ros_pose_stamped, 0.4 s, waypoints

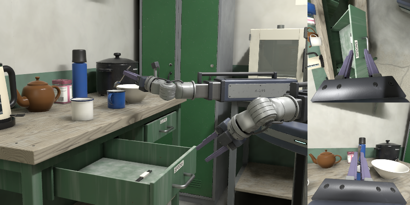R 607 -466 1015, 42 -88 24, -89 -45 -8, 7. L 527 78 806, 30 -71 -64, -48 47 -74, 34. Camera 1054 988 1122, -36 -92 -15, -93 36 1
right_pose: {position: {x: 0.6069, y: -0.4662, z: 1.0150}, orientation: {x: 0.510, y: -0.349, z: 0.681, w: 0.393}}
right_gripper: {position: 0.0068}
left_pose: {position: {x: 0.5266, y: 0.0783, z: 0.8064}, orientation: {x: -0.293, y: 0.857, z: -0.423, w: 0.031}}
left_gripper: {position: 0.0336}

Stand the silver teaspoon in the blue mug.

right_pose: {position: {x: 0.6068, y: -0.5044, z: 0.9719}, orientation: {x: 0.581, y: -0.368, z: 0.613, w: 0.389}}
right_gripper: {position: 0.0000}
left_pose: {position: {x: 0.5266, y: 0.0785, z: 0.8065}, orientation: {x: -0.293, y: 0.857, z: -0.422, w: 0.031}}
